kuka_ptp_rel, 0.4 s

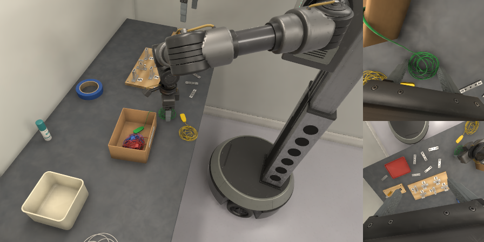R joints 128 -18 -125 76 -50 46 -171, 510 89 332, 0 0 -100, 0 100 0, 110. L joints 85 41 -121 96 -56 -7 -7, 488 332 12, 0 0 -100, 48 -88 0, 70. Torso joints 838. Camera 212 991 790, 20 -62 -76, -93 -37 6

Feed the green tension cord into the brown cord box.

R: PTP_REL {A1 -0.01, A2 -0.05, A3 -0.03, A4 -0.09, A5 -0.01, A6 0.06, A7 -0.03}
L: PTP_REL {A1 0.00, A2 -0.03, A3 -0.03, A4 -0.13, A5 -0.09, A6 0.01, A7 -0.04}
L: GRIP(39.4)
